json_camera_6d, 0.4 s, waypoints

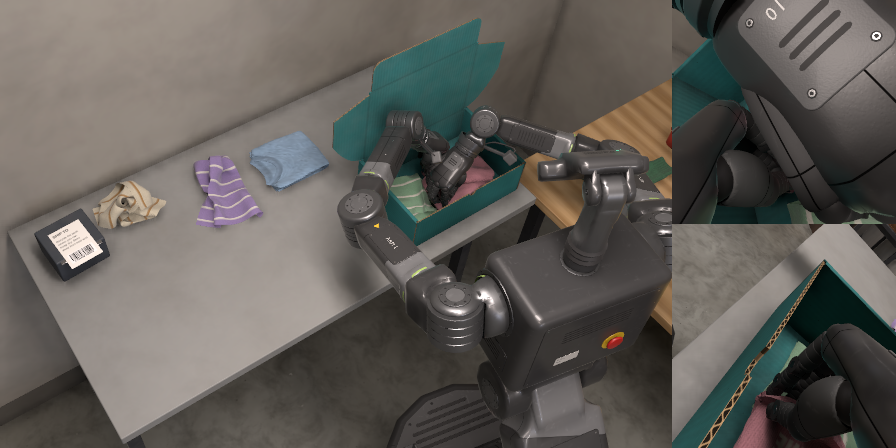R 265 -56 1955, -7 63 78, -74 49 -46, 1, tips 14 36 125, 22 51 126, 1 52 126, -13 48 122, -27 49 109. L 235 -137 2016, -8 62 78, -82 41 -41, 0, tips 14 -42 125, 22 -53 126, 3 -49 126, -13 -47 122, -28 -49 109. Base. Camera 1560, 3 -60 -80
{"right": {"position": [0.265, -0.056, 1.955], "rotation": [0.666, 0.610, -0.429, -0.743, 0.486, -0.461], "gripper": 0.001, "thumb": [0.014, 0.036, 0.125], "index": [0.022, 0.051, 0.126], "middle": [0.001, 0.052, 0.126], "ring": [-0.013, 0.048, 0.122], "little": [-0.027, 0.049, 0.109]}, "left": {"position": [0.235, -0.137, 2.016], "rotation": [0.572, 0.667, -0.477, -0.817, 0.409, -0.407], "gripper": 0.000, "thumb": [0.014, -0.042, 0.125], "index": [0.022, -0.053, 0.126], "middle": [0.003, -0.049, 0.126], "ring": [-0.013, -0.047, 0.122], "little": [-0.028, -0.049, 0.109]}, "base": [0.000, 0.000, 0.000]}

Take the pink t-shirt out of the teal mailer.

{"right": {"position": [0.267, -0.057, 1.953], "rotation": [0.666, 0.610, -0.430, -0.743, 0.486, -0.461], "gripper": 0.000, "thumb": [0.022, 0.083, 0.096], "index": [0.018, 0.024, 0.111], "middle": [0.006, 0.038, 0.118], "ring": [-0.013, 0.047, 0.122], "little": [-0.027, 0.049, 0.109]}, "left": {"position": [0.235, -0.138, 2.014], "rotation": [0.579, 0.667, -0.469, -0.812, 0.421, -0.404], "gripper": 0.000, "thumb": [0.022, -0.088, 0.095], "index": [0.018, -0.025, 0.111], "middle": [0.006, -0.033, 0.117], "ring": [-0.013, -0.048, 0.122], "little": [-0.028, -0.049, 0.109]}, "base": [0.000, 0.000, 0.000]}
